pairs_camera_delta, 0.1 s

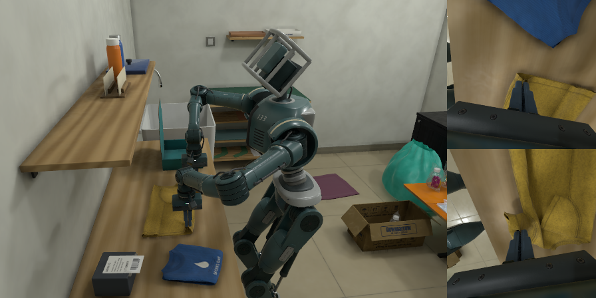R -128 137 1541, 0 91 41, -99 5 -12, 2. L -138 288 1336, 0 91 41, -99 5 -12, 2. Base. Camera 866, 0 -91 -42

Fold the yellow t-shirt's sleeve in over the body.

R: position x=-15 y=-3 z=-5 rotation rx=+0.0 ry=-0.1 rz=+0.1 grip=+3 | L: position x=-5 y=-1 z=-1 rotation rx=+0.0 ry=-0.1 rz=+0.0 grip=+2 | base forward=+0 left=+0 turn_left=+0.0
